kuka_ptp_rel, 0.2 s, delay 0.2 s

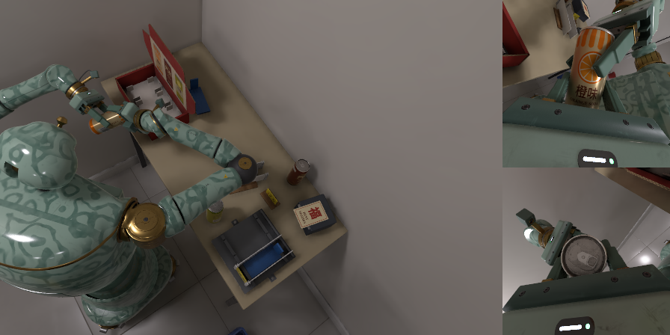R joints 95 44 -87 127 -112 39 84, 422 18 231, 21 83 -51, 2 -53 -85, 57. L joints 61 41 -51 109 -78 78 -34, 398 37 217, -31 -89 -34, -74 1 67, 57. Torso joints 311. Base. Camera -111 -439 1250, 43 -2 -90, 25 -96 14

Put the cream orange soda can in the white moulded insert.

R: PTP_REL {A1 0.01, A2 -0.05, A3 -0.06, A4 -0.10, A5 0.04, A6 0.03, A7 -0.14}
R: GRIP(47.3)
L: GRIP(47.3)
